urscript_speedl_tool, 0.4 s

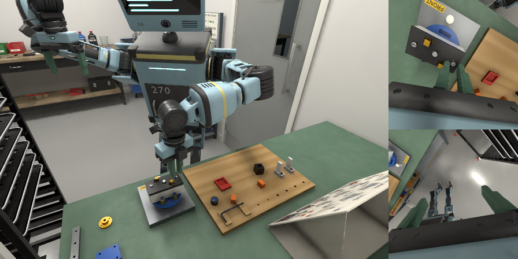R -428 193 693, 0 100 0, -98 0 19, 110. L -62 470 495, 0 100 0, 78 0 63, 16. Base. Camera 603, 0 53 85, 100 0 0

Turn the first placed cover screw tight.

speedl(in_tool([0.000, 0.000, 0.000, 0.00, 0.00, 0.00]), a=5) # right
rq_move(0) # right
speedl(in_tool([0.001, 0.000, 0.031, -0.02, 0.00, -0.01]), a=5) # left
rq_move(217) # left
set_base([0.000, 0.000, 0.000])
